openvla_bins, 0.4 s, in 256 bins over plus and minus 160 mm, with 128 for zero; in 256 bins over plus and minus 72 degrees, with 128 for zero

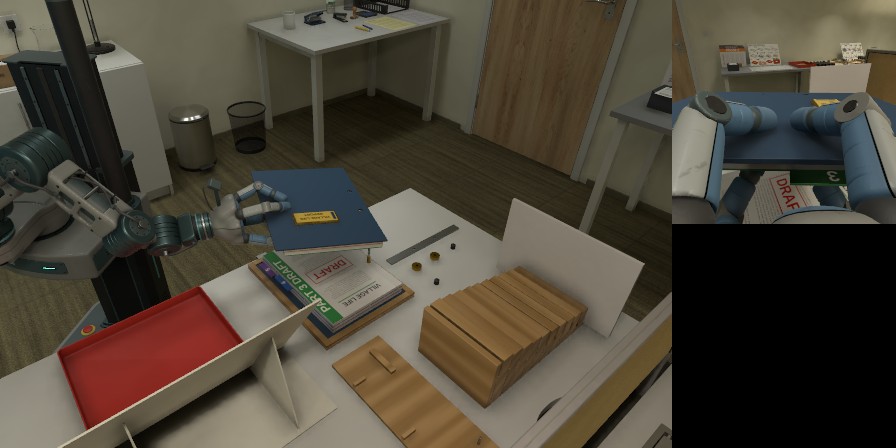R -115 -33 1075, 95 -22 21, 25 96 -11, 33, tips 0 -22 153, 21 0 153, 0 30 154, -29 0 154. Base. Camera 1597, -1 -81 -59

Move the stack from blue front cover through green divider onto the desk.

128 128 128 128 128 128 28 128 128 128 128 128 128 128 128 128 128 128 128 113 128 126
